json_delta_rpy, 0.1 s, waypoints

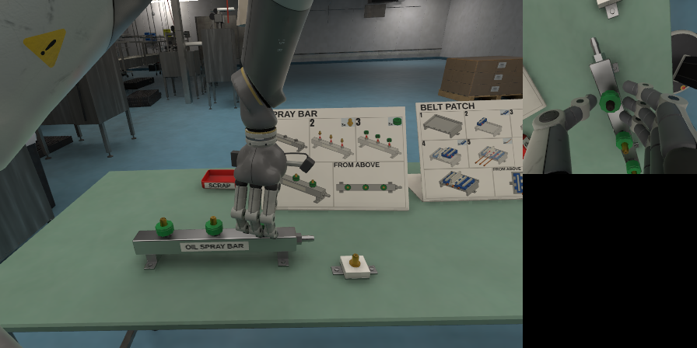R 589 92 104, 0 0 -100, -98 -17 0, 45, tips 0 -35 176, 30 30 177, 0 33 178, -30 30 177. Base. Camera 136 -179 458, 78 47 -42, 50 -86 -4

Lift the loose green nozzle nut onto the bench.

{"arm": {"position": {"x": -0.2, "y": -0.5, "z": -0.4}, "rotation": {"roll": 0.0, "pitch": 0.0, "yaw": -8.0}, "grip": 0.30, "thumb": {"thumb_x": 0.0, "thumb_y": -0.5, "thumb_z": -0.1}, "index": {"index_x": 0.0, "index_y": 1.5, "index_z": 0.0}, "middle": {"middle_x": 0.0, "middle_y": 0.3, "middle_z": -0.3}, "ring": {"ring_x": 0.0, "ring_y": 2.1, "ring_z": 0.3}}}
